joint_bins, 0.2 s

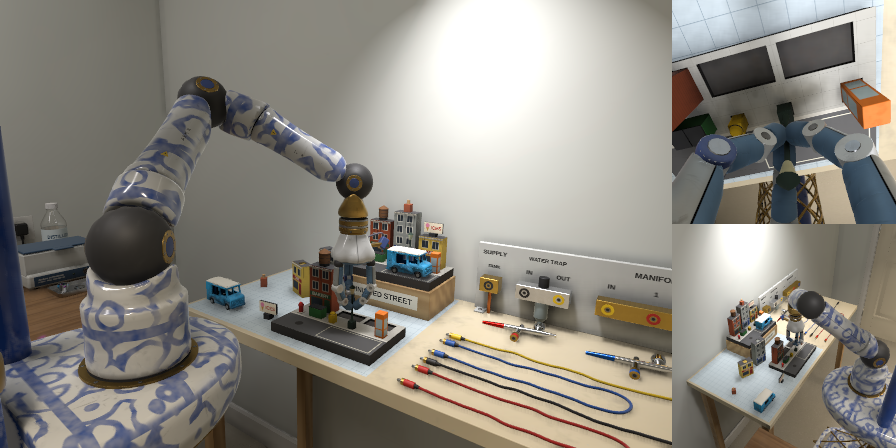R joints -39 48 -68 113 52 59 77, 464 -86 878, -2 -1 -100, -65 -76 2, 0, tips 0 -6 147, 8 5 147, -8 5 147. Torso joints 501. Base. Camera -205 -575 1206, 77 61 -19, 62 -78 1

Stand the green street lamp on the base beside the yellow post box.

128 129 128 128 129 128 127 0 128 127 129 130 129 129 126 130 129 128 128 128 128
